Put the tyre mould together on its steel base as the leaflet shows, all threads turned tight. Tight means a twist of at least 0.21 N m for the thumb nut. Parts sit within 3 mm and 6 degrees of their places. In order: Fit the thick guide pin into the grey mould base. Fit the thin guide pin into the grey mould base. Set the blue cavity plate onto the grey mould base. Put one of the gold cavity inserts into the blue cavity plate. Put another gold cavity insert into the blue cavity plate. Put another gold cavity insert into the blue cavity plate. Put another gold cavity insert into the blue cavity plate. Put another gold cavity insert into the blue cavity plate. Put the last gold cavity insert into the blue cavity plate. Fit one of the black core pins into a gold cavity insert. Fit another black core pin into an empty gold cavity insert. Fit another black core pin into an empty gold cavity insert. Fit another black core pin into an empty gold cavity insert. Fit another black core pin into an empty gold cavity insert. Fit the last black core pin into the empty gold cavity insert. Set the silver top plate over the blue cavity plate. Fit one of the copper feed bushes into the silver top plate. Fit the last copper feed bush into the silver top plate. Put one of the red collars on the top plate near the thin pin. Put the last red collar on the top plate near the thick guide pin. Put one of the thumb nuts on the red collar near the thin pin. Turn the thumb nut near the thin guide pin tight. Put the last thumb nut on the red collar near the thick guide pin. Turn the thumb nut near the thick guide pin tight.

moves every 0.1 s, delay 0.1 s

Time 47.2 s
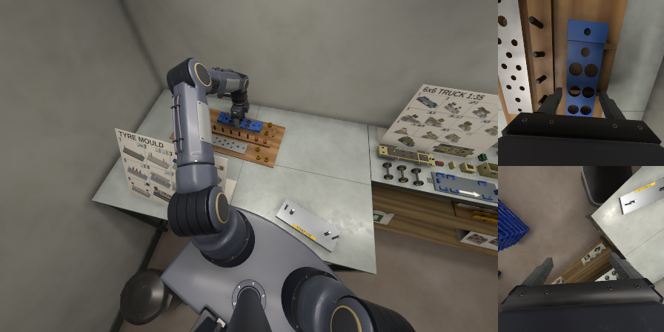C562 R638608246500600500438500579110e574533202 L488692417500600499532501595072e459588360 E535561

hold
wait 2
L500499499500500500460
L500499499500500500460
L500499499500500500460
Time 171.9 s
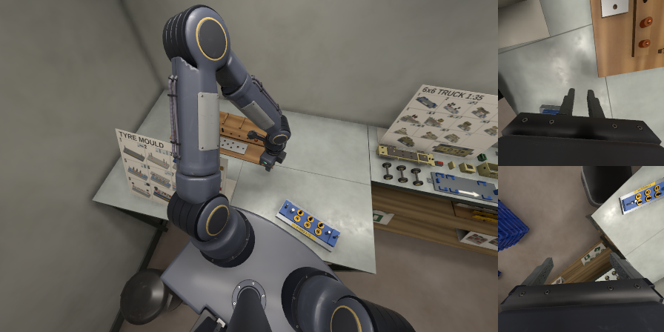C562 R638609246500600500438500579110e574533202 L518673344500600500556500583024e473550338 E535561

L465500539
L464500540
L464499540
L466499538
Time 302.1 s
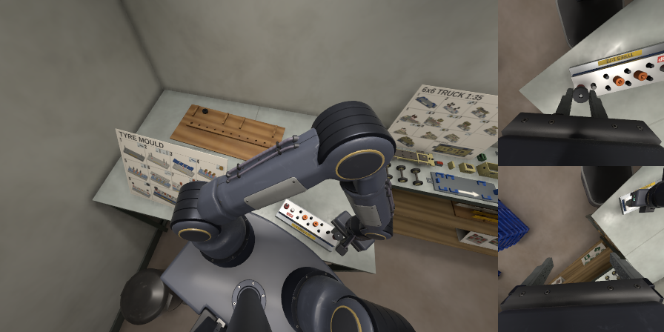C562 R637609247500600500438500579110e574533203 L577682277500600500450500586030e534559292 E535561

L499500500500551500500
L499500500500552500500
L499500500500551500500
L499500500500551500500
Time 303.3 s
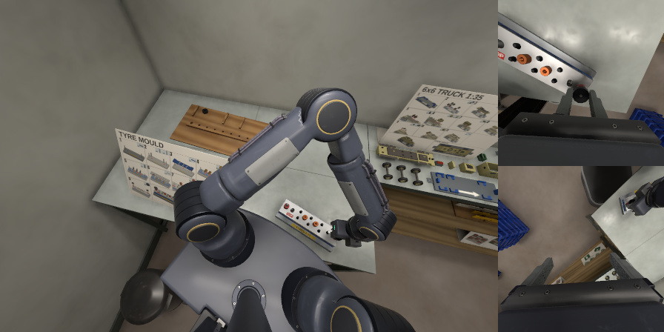C562 R637609246500600500438500579110e574533203 L577682277500600501597500476030e534572317 E535561

L498500499500552501500
L498500499500553501500
L498500499500541501500
L498500500500519501500
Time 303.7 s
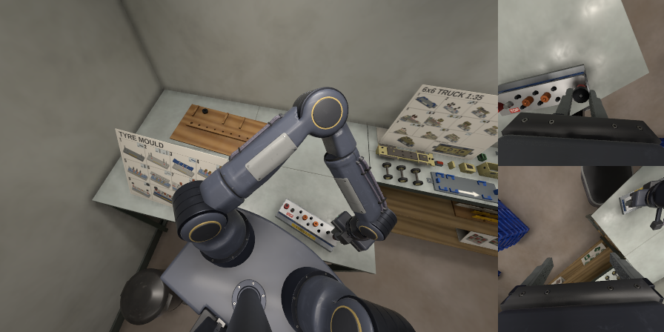C562 R637609246500600500438500579110e574533202 L577682277500600501552500415030e533577322 E535561

hold
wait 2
L498500500500500500510
L498500500500500500509
hold
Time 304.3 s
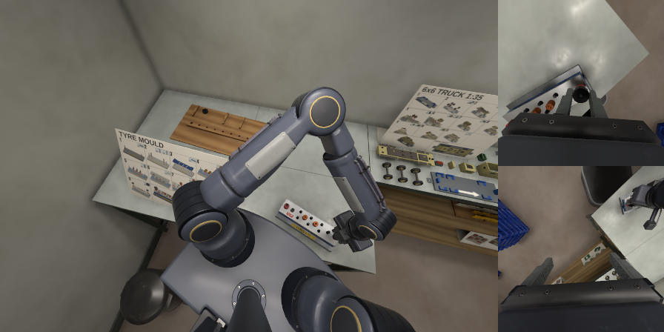C562 R637609246500600500438500579110e574533203 L577682277501600500537500407030e533578324 E535561

hold
hold
L499499499
L499499499500488500500
L499499499500467500500e501495495
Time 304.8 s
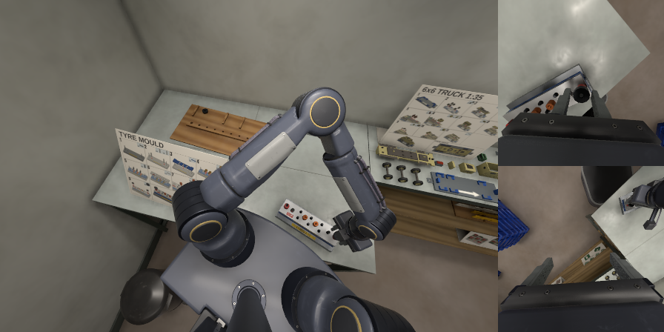C562 R637609246500600500438500579110e574533203 L577682277500600500537500407039e533578323 E535561

L499499500500452500500
L499499500500447500500
L499499500500447499500
L499499500501447499500
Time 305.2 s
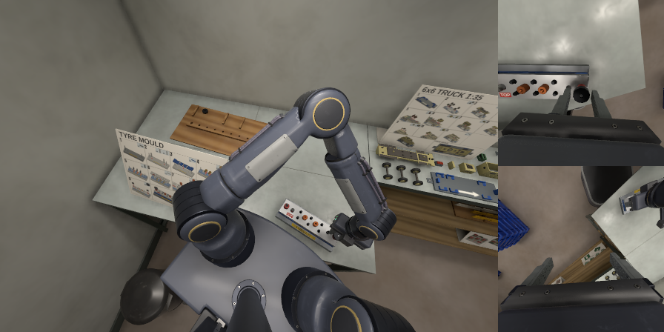C562 R637609246500600500438500579110e574533203 L577682276500600500584500446039e534575320 E535561

L499499500501448500500
L499499500500447500500
L499499500500447499500e500491487
L499499500500448500500
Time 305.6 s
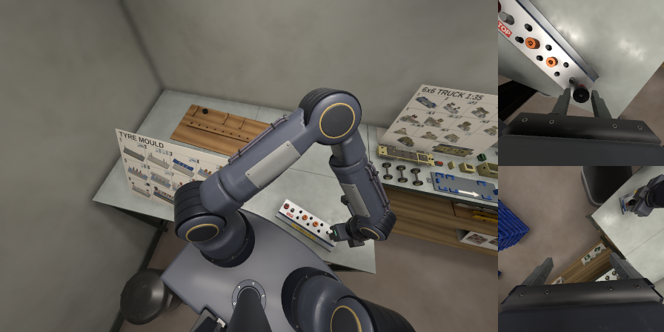C562 R637609246500600500438500579110e574533203 L577682277500600500597500522039e534569313 E535561

L498500499500449500500
L499499500500448500500
L499499500500448500500
L499499500500446499500
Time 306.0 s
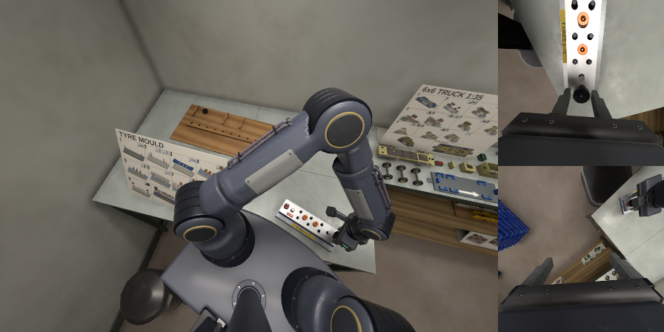C562 R637609247500600500438500579110e574533203 L577682277500600500554500584039e534565306 E535561

L498499500501447499500
L498499500501448500500
L499499499500448500500
L499499499500448500500
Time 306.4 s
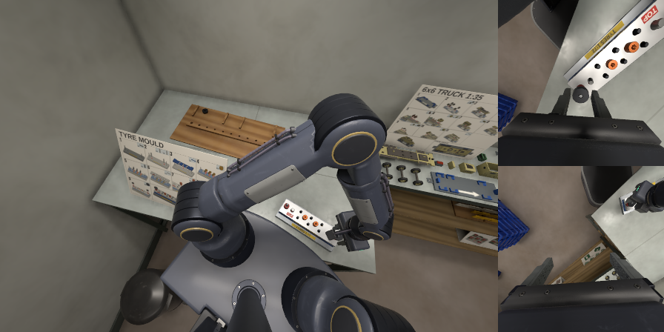C562 R637609247500600500438500579110e574533203 L577682277500600501477499597039e534561296 E535561

L499499500500448499500
L499500500500447499500
L499500500500448500500
L499499500500448500500
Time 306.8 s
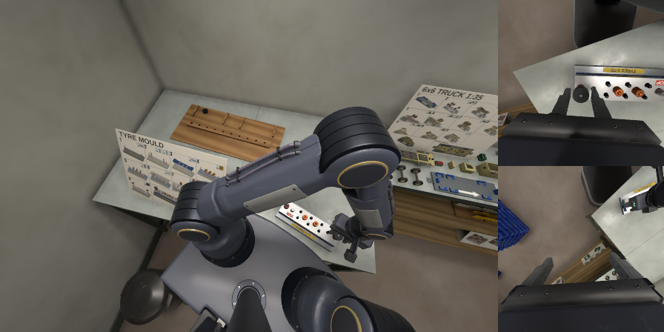C562 R637609247500600500438500579110e574533203 L577682277500600500414500552039e534558286 E535561

L499499500500460500500
L498500500500482500500
hold
hold
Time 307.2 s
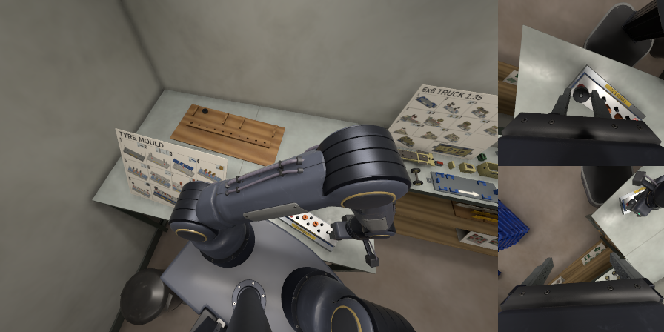C562 R637609247500600500438500579110e574533203 L577682277500600500400500498039e534558280 E535561

L499499499
hold
hold
L499499499
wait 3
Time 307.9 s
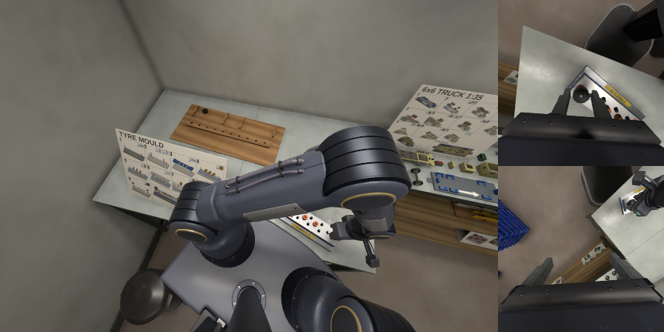C562 R637609247500600500438500579110e574533203 L577682276500600500400500498039e534558279 E535561

L499499500500499500461
hold
hold
hold
hold
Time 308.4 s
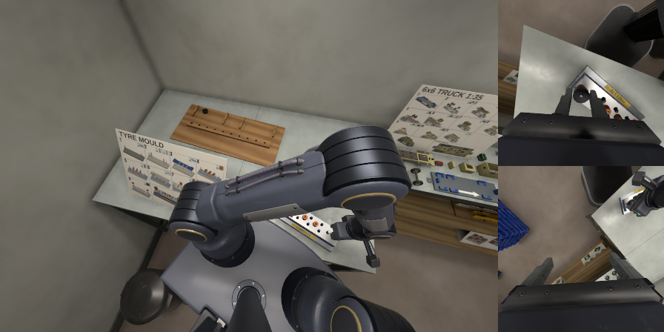C562 R637609247500600500438500579110e574533203 L577682276499600500400499498031e534558279 E535561

hold
L499500499500512499500
L499500499500534499500
L499500500500549500500e502502523
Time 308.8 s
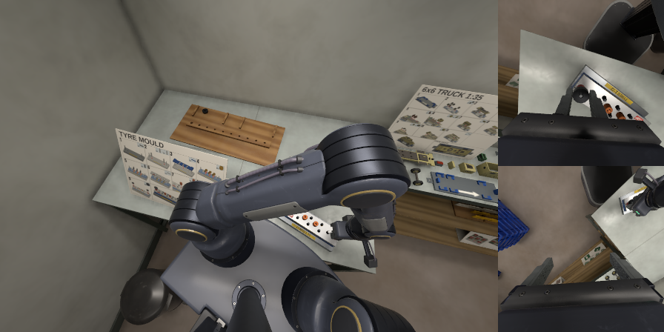C562 R637609247500600500438500579110e574533203 L577682276500600500401500511031e534558280 E535561

L499500500500554500500
L499500500500554500500
L499500499500554500500
L499500499500554500500
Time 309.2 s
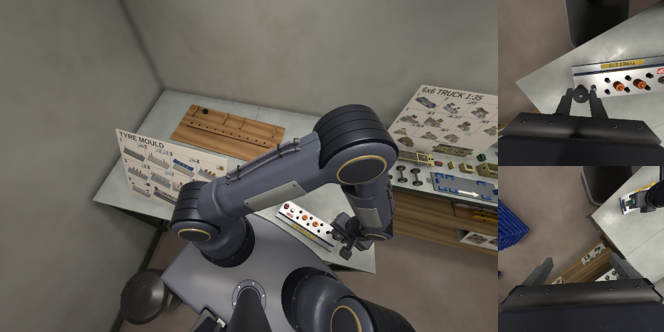C562 R638609247500600500438500579110e574533203 L577682276500600501439500579031e534559289 E535561

L499500499500553501500
L499500499500554501500
L500500499499553500500
L500500499499554500500
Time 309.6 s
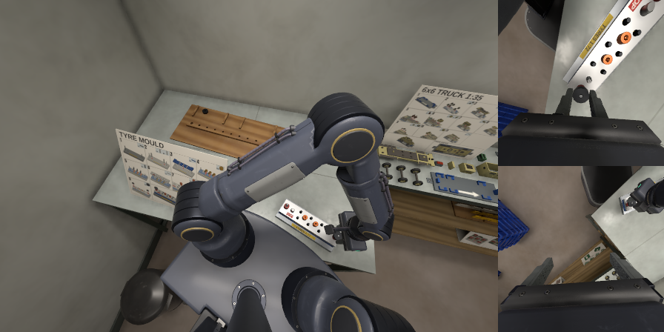C562 R638609246500600500438500579110e574533203 L577682277500600501514499599031e534562299 E535561

L500500498500554500500e501513524
L499500498499553500500
L499500498499553500500
L499500498499553500500
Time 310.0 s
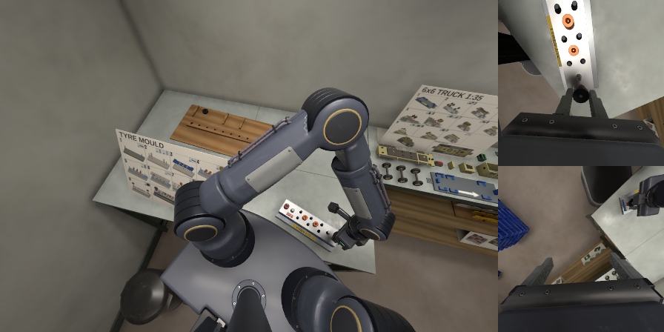C562 R638609246500600500438500579110e574533203 L577682277500600501581500558031e534567309 E535561

L499500498499553501500
L499500498500554501500
L499500498499553501500
L498500498499554501500
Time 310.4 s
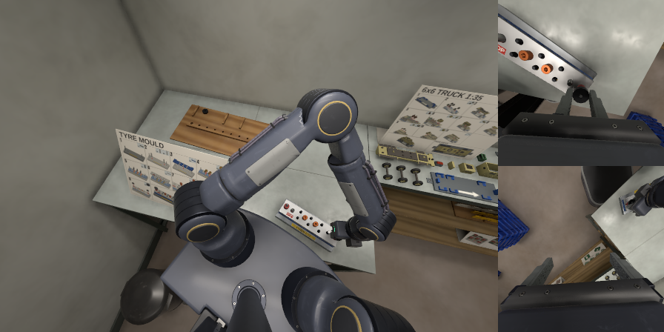C562 R637609246500600500438500579110e574533203 L577682277500600501598500483031e534572316 E535561

L498500498499555501500
L498500498499553501500
L498500498499553501500
L498500498500541500500e500513510
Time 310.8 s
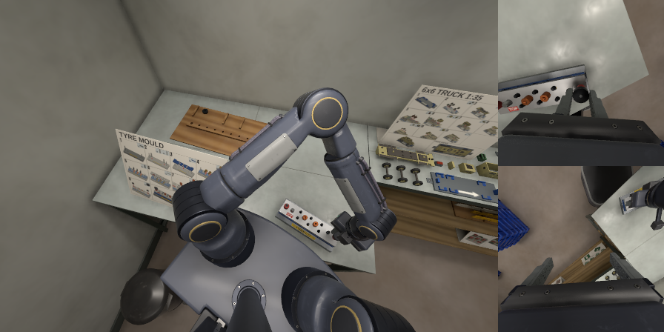C562 R637609246500600500438500579110e574533203 L577682277500600500555500417031e534577322 E535561

L498500498500521500500
hold
hold
L498500498500499501510
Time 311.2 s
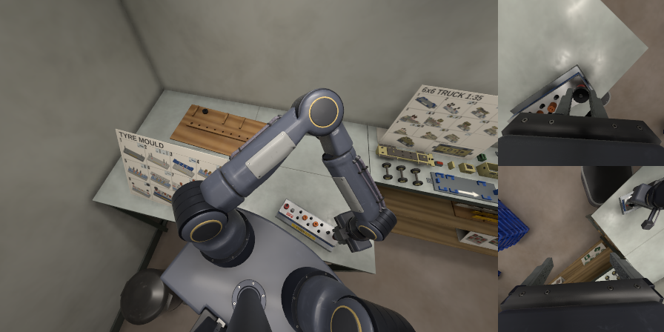C562 R637609246500600500438500579110e574533202 L577682276500600501529500404031e533580325 E535561

L498500498500499501508
hold
hold
hold
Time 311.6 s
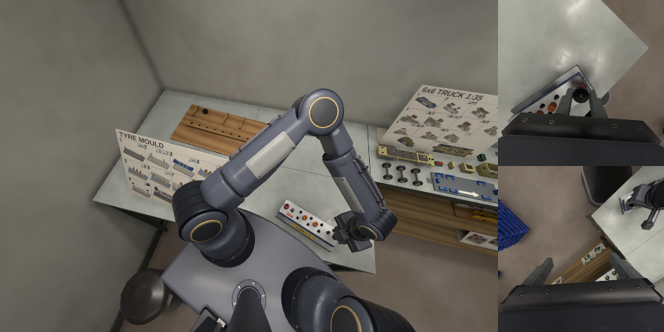C562 R637609246500600500438500579110e574533203 L577682276500600500530500404037e534580325 E535561

L498500500500500500500
L498500500500496500500
L498500500500478500500
L499499500500459499500
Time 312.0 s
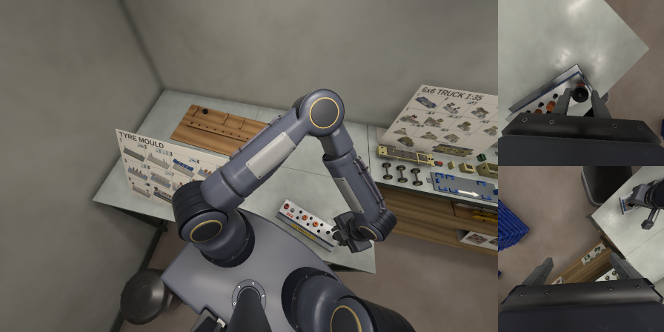C562 R637609246500600500438500579110e574533203 L577683276500600500535500406039e534580324 E535561

L499499500500449499500
L499499500500449500500
L499499500500448500500
L499499500500448500500
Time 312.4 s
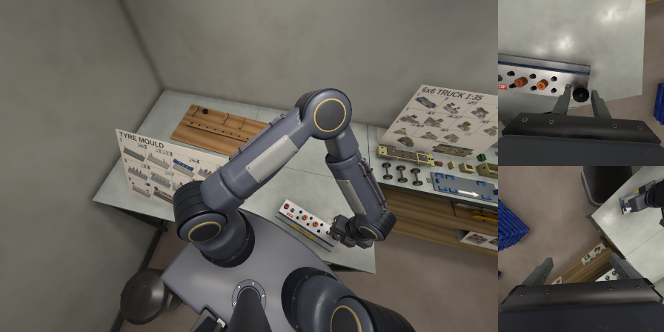C562 R637609246500600500438500579110e574533203 L577683276500600500590500456039e534575320 E535561

L498499499500449500500
L499499500501448499500e501490486
L499500500501448500500
L499499500500448500500
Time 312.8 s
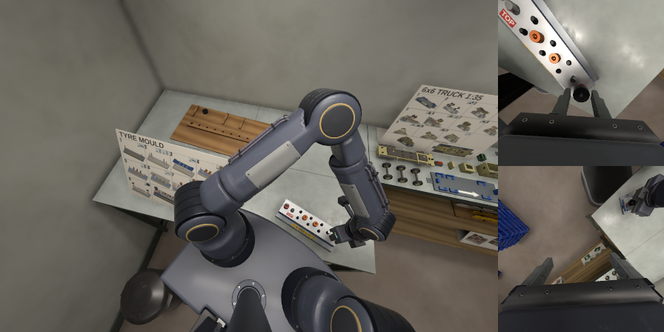C562 R637609246500600500438500579110e574533203 L577683276500600501595500532039e534570314 E535561

L499499500500448499500
L498499500500448500500
L498499500500448500500
L499499500500448499500
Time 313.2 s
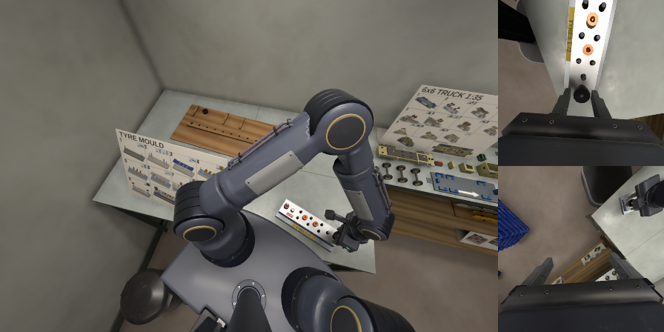C562 R637609247500600500438500579110e574533203 L577683276500600500544500590039e534565306 E535561

L499500499500449500500
L499500499500448500500
L499499500500448500500
L498499500500448500500
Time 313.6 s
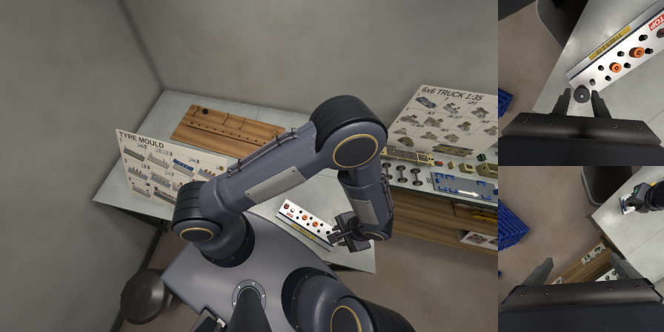C562 R637609247500600500438500579110e574533203 L577683276500600500467500594039e534561297 E535561

L499499500501448500500
L499499500501448500500
L499499500500448499500
L498500500500452499500
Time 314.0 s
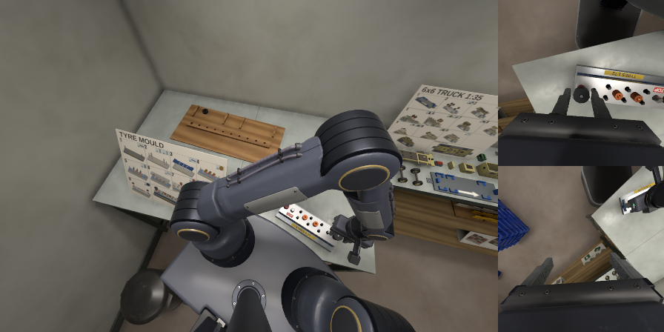C562 R637609247500600500438500579110e574533203 L577682276500600500410500543039e534559287 E535561

L498499500500471500500
L499499499
hold
L499500500
